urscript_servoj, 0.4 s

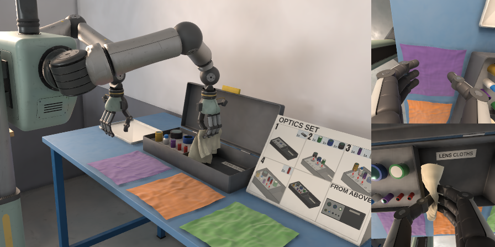R joints 109 22 -127 72 -66 26 -127, 644 -215 149, 0 0 -100, -5 -100 0, 1, tips 0 -7 142, 23 10 145, 0 12 146, -23 9 145. L joints 107 23 -111 121 -70 6 3, 415 78 136, 0 0 -100, 100 -5 0, 58, tips 0 39 145, 23 -37 146, 0 -37 147, -23 -37 147. Torso joints 791. Base. Camera -431 -1202 647, 66 69 -30, 72 -69 2
servoj([1.8965, 0.3804, -2.2215, 1.2586, -1.1514, 0.4475, -2.2131]) # right
rq_move(253) # right
set_thumb([0.000, -0.007, 0.142]) # right
set_index([0.023, 0.010, 0.145]) # right
set_middle([0.000, 0.012, 0.146]) # right
set_ring([-0.023, 0.009, 0.145]) # right
servoj([1.8626, 0.4051, -1.9382, 2.1130, -1.2197, 0.1037, 0.0512]) # left
rq_move(137) # left
set_thumb([0.000, 0.039, 0.145]) # left
set_index([0.023, -0.037, 0.146]) # left
set_middle([0.000, -0.037, 0.147]) # left
set_ring([-0.023, -0.037, 0.147]) # left
set_torso([0.791])
set_base([0.000, 0.000, 0.0000])

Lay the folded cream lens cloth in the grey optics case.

servoj([1.8494, 0.3951, -2.2245, 1.2441, -1.1249, 0.4153, -2.2290]) # right
rq_move(255) # right
set_thumb([0.000, -0.002, 0.140]) # right
set_index([0.023, 0.008, 0.144]) # right
set_middle([0.000, 0.006, 0.144]) # right
set_ring([-0.023, 0.007, 0.144]) # right
servoj([1.8635, 0.4051, -1.9375, 2.1135, -1.2201, 0.1047, 0.0517]) # left
rq_move(136) # left
set_index([0.023, -0.037, 0.147]) # left
set_base([0.000, 0.000, -0.0004])
